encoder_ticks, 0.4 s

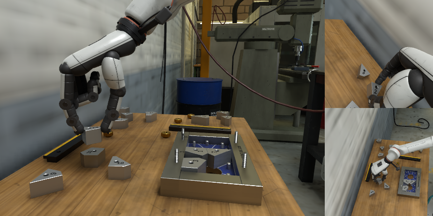R joints -8 22 89 12 38 -41, 740 162 109, 2 4 -100, 91 42 4, 17, tips 22 39 176, 22 90 178, 9 64 89, -14 60 80, -31 59 73. Torso joints 455. Base. Camera 520 618 243, 16 -97 -20, -99 -16 1
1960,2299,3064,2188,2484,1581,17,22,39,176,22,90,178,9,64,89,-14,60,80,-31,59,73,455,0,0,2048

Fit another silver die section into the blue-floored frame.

1903,2119,3299,1893,2391,2082,1,23,55,172,24,76,174,9,64,89,-14,61,79,-30,59,73,455,0,0,2048
